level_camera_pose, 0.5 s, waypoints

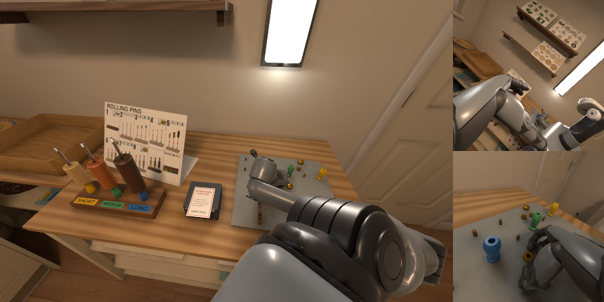R 191 560 459, -13 94 32, 98 6 21, 19, tips 18 22 108, 26 71 109, 6 44 75, -13 40 67. L -282 22 -231, 81 24 53, 55 1 -84, 96, tips 17 13 122, 29 -106 123, 6 -107 125, -18 -107 121. Base. Head -49 40. Camera 569, 0 64 77, 100 0 0
R548640365487594532598506521019t500500500i500500500m500500500r500500500 L430506192581524553555501416096t500500500i500500500m500500500r500500500 B500500500 E500500

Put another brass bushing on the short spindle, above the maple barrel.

R548640365487594532598506521003t500512500i500492500
